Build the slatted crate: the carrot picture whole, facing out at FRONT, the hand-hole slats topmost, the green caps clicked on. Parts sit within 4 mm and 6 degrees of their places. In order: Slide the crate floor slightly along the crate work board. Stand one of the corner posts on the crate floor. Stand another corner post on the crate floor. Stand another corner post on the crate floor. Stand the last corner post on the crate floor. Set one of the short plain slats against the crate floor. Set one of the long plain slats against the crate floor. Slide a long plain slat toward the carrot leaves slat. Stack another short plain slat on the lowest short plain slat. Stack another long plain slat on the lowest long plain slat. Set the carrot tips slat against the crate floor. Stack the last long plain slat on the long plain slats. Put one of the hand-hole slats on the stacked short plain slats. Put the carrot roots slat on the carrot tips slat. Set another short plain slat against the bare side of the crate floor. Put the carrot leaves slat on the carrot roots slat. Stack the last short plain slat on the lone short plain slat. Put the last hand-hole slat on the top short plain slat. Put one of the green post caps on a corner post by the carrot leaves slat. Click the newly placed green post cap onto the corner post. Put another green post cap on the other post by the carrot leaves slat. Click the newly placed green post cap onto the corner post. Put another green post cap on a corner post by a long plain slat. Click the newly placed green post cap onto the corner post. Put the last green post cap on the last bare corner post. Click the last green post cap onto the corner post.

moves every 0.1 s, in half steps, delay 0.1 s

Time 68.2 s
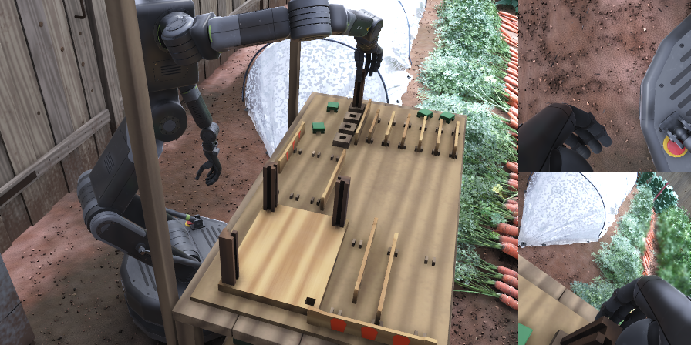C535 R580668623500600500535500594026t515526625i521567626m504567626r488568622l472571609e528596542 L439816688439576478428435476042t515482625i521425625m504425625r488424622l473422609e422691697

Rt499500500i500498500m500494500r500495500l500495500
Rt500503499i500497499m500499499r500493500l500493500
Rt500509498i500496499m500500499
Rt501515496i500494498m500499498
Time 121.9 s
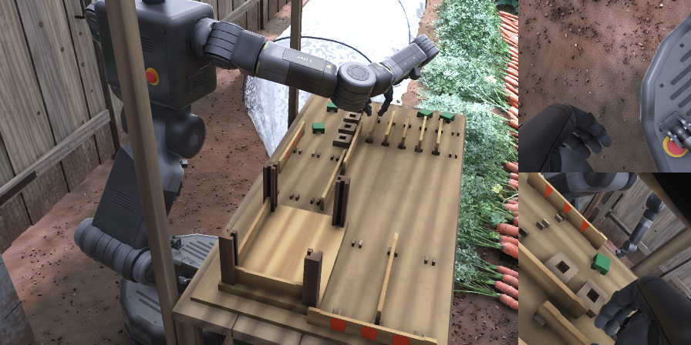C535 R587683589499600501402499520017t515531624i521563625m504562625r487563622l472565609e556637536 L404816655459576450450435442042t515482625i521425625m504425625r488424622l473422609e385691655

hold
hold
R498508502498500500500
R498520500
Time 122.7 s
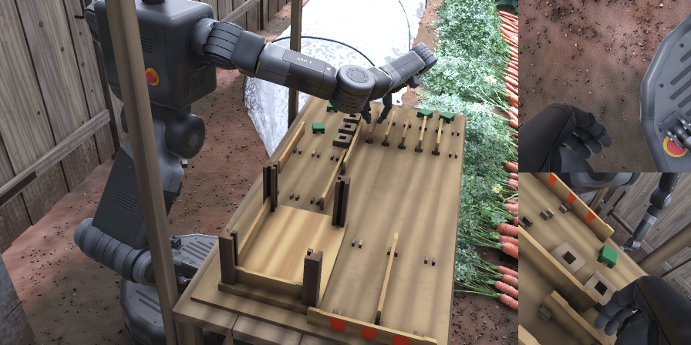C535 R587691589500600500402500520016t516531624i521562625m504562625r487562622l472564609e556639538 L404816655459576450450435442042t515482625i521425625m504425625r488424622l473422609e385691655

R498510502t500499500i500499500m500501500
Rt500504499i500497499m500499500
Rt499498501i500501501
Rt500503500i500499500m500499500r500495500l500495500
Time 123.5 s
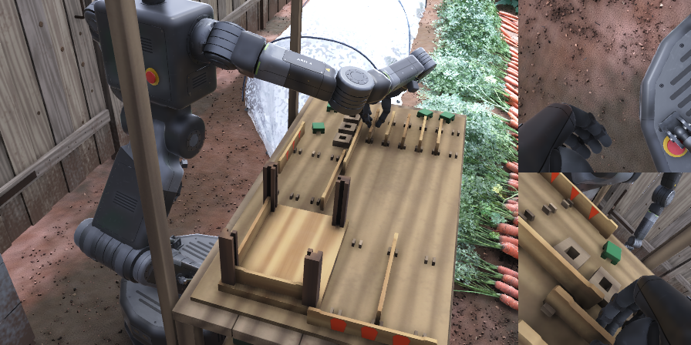C535 R587693589500600500402500520008t515535624i521557626m504559625r487556622l472560609e556640538 L404816655459576450450435442042t515482625i521425625m504425625r488424622l473422609e385691655

Rt500499500i500500499m500495500l501496500
Ri500500499m500495500l501496500
Rt500503499i500497499m500500499r500497499l500495500
Rt500510498i500494499m500500499
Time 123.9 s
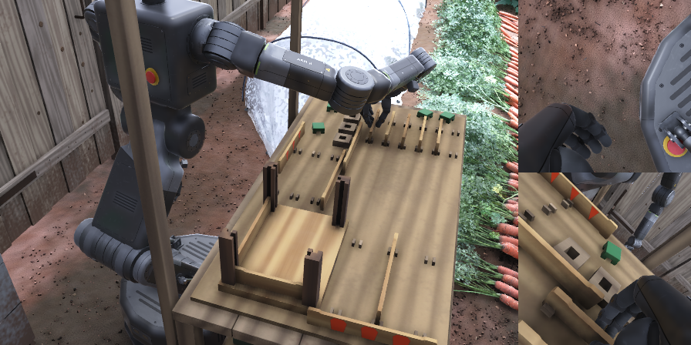C535 R587693589500600500402500520006t515534625i521557625m504553626r487552622l473555609e556640538 L404816655459576450450435442042t515482625i521425625m504425625r488424622l473422609e385691655

Rt501515496i500492498m500499499
Rt501516495i499491497m500497499r501498499
Rr501497499
Ri499490497l500499500
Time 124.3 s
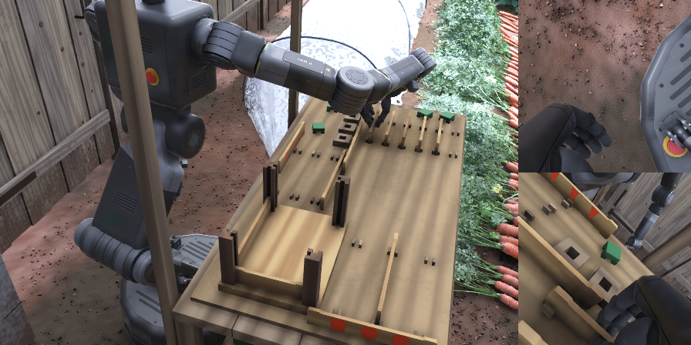C535 R587693589500600500402500520003t515536624i521556626m504554625r487551622l472552609e556640538 L404816655459576450450435442042t515482625i521425625m504425625r488424622l473422609e385691655

hold
hold
R498480500
R498462500
R498444500500502500500
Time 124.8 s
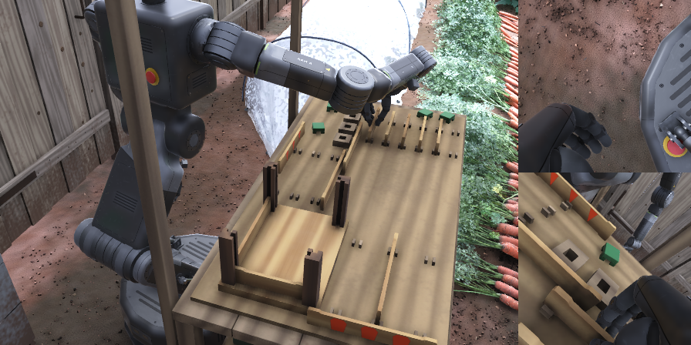C535 R587690589500600500402500520003t515536624i521555626m504554625r488551622l472551609e556640538 L404816655459576450450435442042t515482625i521425625m504425625r488424622l473422609e385691655

R494438501500508500500
R482444500500522500500
R472454499500538500500
R463460496500550500500
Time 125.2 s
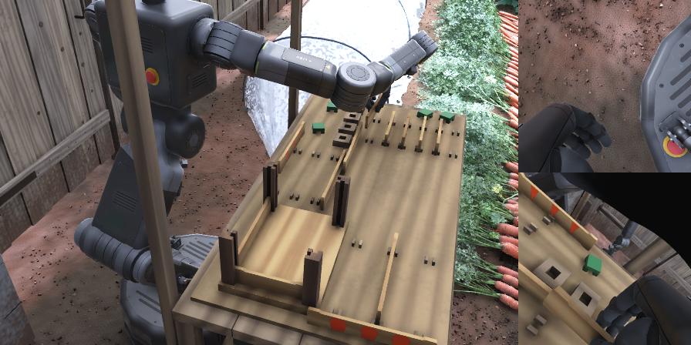C535 R585679589500600500405500532003t516536624i521555626m504554625r488550622l472551609e556636534 L404816655459576450450435442042t515482625i521425625m504425625r488424622l473422609e385691655

R457460495500556500500
R453460497500558500500
R454460499502560500500
R456458499502562500500e456384430
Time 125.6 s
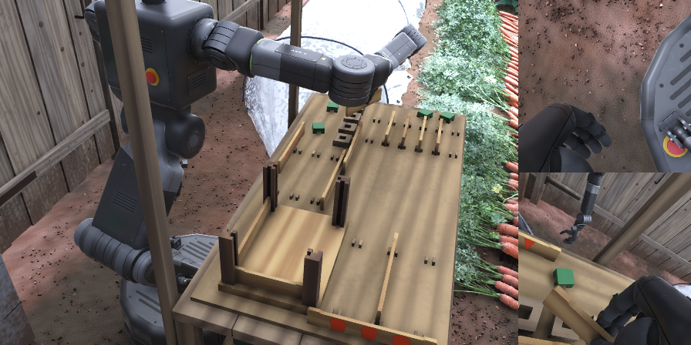C535 R576671588500600499426501567003t516536624i521555626m504554625r488550622l472551609e551623517 L404816655459576450450435442042t515482625i521425625m504425625r488424622l473422609e385691655

R455458497502562502500
R455460497502562502500
R455462497500562500500
R456460499500560500500i499489496
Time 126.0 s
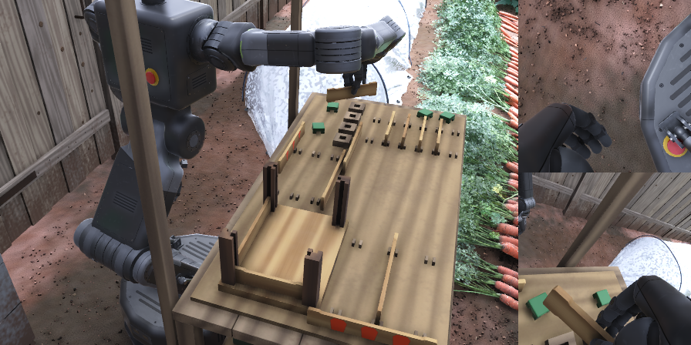C535 R566662587500600500465500594003t516536624i521555626m504554625r488550622l472551609e540600504 L404816655459576450450435442042t515482625i521425625m504425625r488424622l473422609e385691656

R458460499502560500500
R458460499500562500500
R456460499500560500500e421390511
R458464501500556500500e421392527
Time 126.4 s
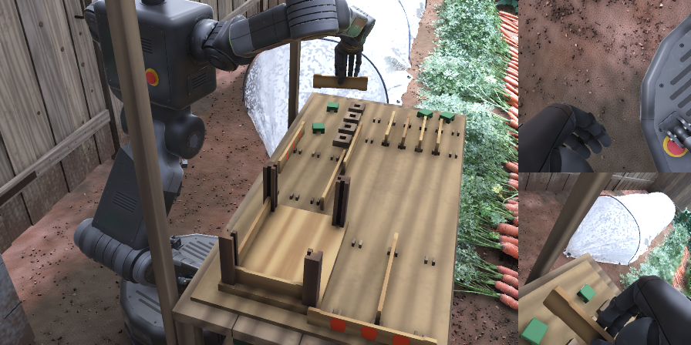C535 R556654586500600499509500600003t515536625i521555626m504554625r488550622l472551609e525579499 L404816655459576450450435442042t515482625i521425625m504425625r488424622l473422609e385691656

R464466500500550500500e425408533
R474476501502538502500e443438527
R482484502502526502500e462462518
R492492503e483484508
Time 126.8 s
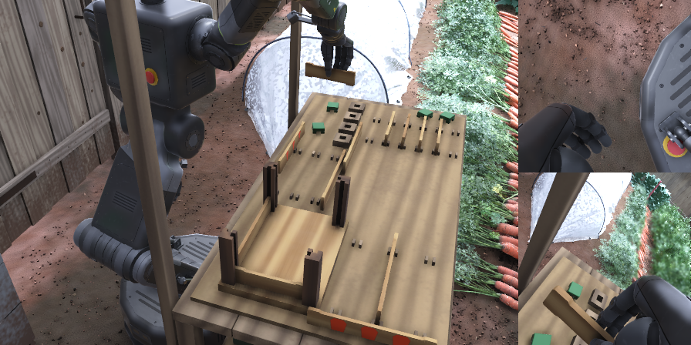C535 R549648586500600500542500591003t515536625i521555626m504554625r488550622l472551609e509560505 L404816655459576450450435442042t515482625i521425625m504425625r488424622l473422609e385691655

Re494496503
Re500502500
Re500502498
Re500502498
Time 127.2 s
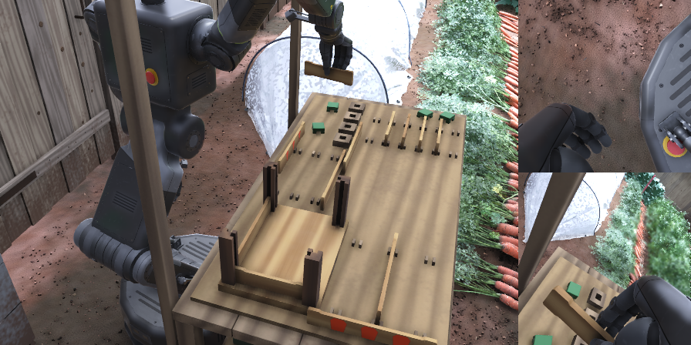C535 R549647586500600500544500590003t515536625i521555626m504554625r488550622l472551609e507557507 L404816655459576450450435442042t515482625i521425625m504425625r488424622l473422609e385691655

hold
B500500498
B501500492
B501501482
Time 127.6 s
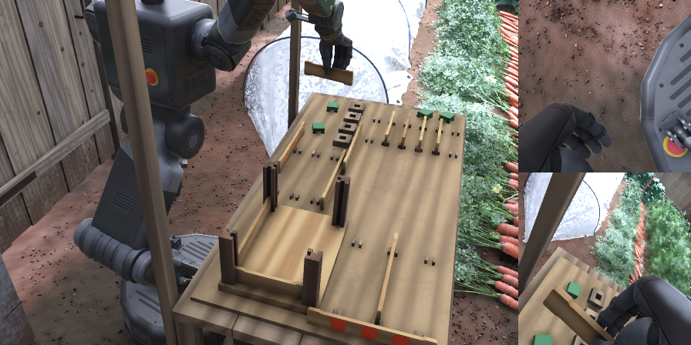C535 R549647585500600500544500590003t515536625i521555626m504554625r488550622l472551609e507557507 L405816655458576450450435443042t515482625i521425625m504425625r488424622l473422609e385691656

B501502472
B502502463
B503502456
B503503449
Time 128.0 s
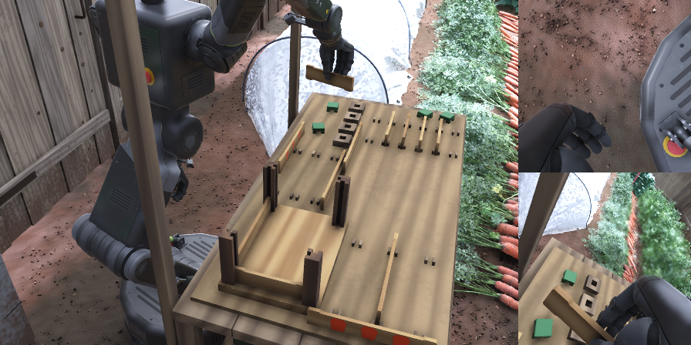C535 R548647575500600500552500585003t515536625i521555626m504554625r488550622l472551609e501558502 L411816658454576455445435447042t515482625i521425625m504425625r488424622l473422609e390691660

B503503442
Rt500514495i500488495r500499499 B504504435
B505504430
R500498504498502500500 B505504425
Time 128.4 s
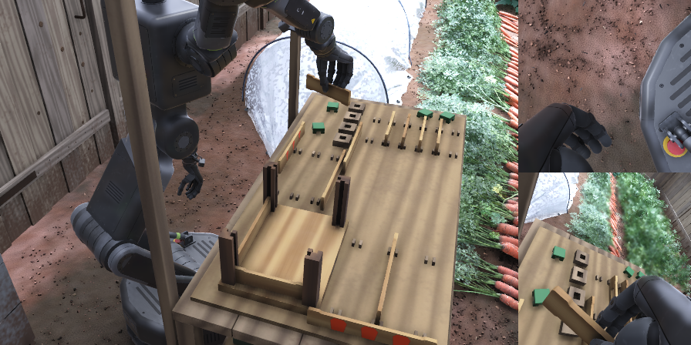C535 R544647556500600501567500574003t515536625i521555626m504554625r487551622l472551609e485558493 L425816663446576464436435458042t515482625i521425625m504425625r488424622l473422609e404691668

R500498504 B505504422
Ri498491496 B505504421
B505504420
B505504419
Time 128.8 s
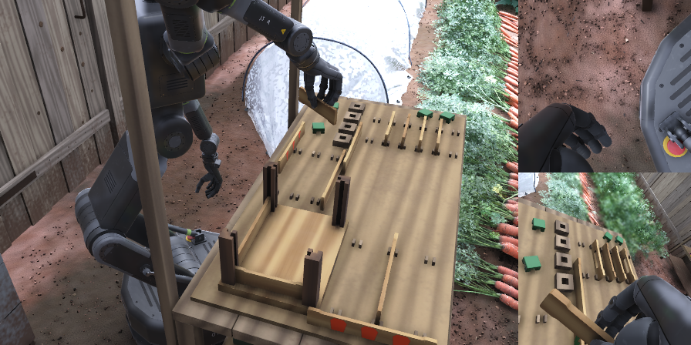C535 R534647533500600500583500555003t515536625i521554626m504554625r487551622l472551609e462557487 L444816665439576477428435475042t515482625i521425625m504425625r488424622l473422609e424691675

B504504421
B504504423
B505504427
B505504432
